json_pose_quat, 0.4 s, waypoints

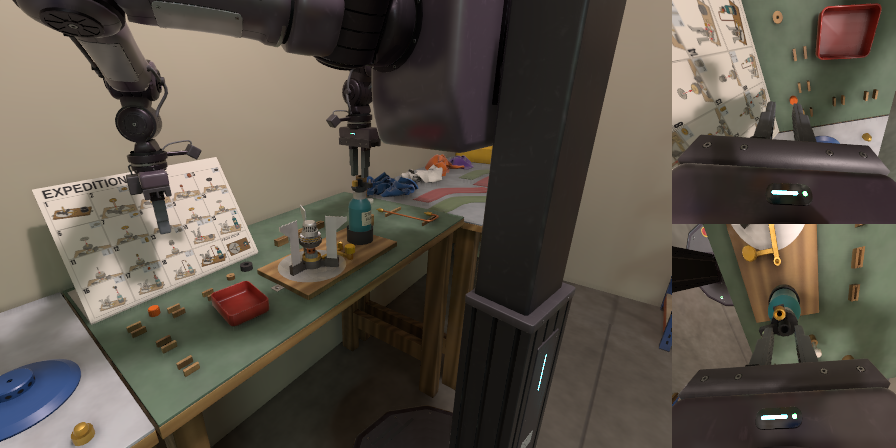R 379 -68 219, 0 0 -100, 100 9 0, 28. L 436 434 181, 0 0 -100, -99 12 0, 22. Base. Camera -323 558 434, 74 -57 -36, -62 -79 -4
{"right": {"position": [0.379, -0.068, 0.219], "rotation": [0.002, 0.674, 0.739, 0.000], "gripper": 0.028}, "left": {"position": [0.436, 0.434, 0.181], "rotation": [0.001, -0.665, 0.747, 0.000], "gripper": 0.022}, "base": [0.000, 0.000, 0.000]}

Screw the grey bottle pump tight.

{"right": {"position": [0.380, -0.069, 0.205], "rotation": [0.002, 0.678, 0.735, -0.001], "gripper": 0.000}}
